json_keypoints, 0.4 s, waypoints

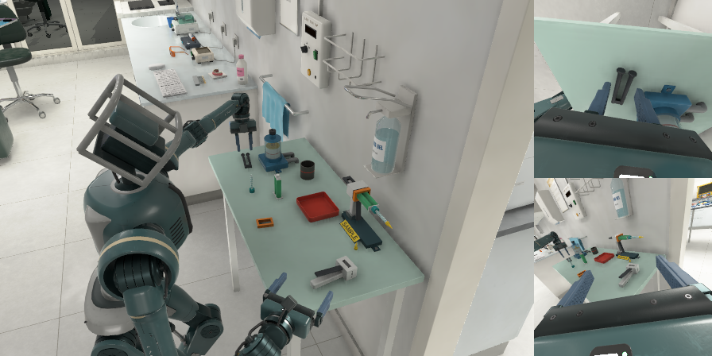R 429 -285 207, 62 78 -7, 78 -62 -1, 110. L 390 668 51, 1 -27 -96, 100 2 0, 42. Base. Camera 246 -966 1000, 12 82 -56, 99 -16 -3
{"right": {"points": [354.8, -378.8, 215.5, 378.3, -244.5, 208.1, 480.1, -325.4, 206.2]}, "left": {"points": [389.1, 701.3, 166.6, 421.2, 669.0, 51.3, 358.7, 668.0, 51.1]}, "base": [0.0, 0.0, 0.000]}

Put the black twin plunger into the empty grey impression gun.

{"right": {"points": [354.8, -378.6, 215.6, 378.3, -244.4, 208.2, 480.0, -325.3, 206.2]}, "left": {"points": [391.1, 687.4, 130.0, 423.3, 654.1, 15.0, 360.8, 653.7, 14.6]}, "base": [-0.1, -0.1, 0.000]}
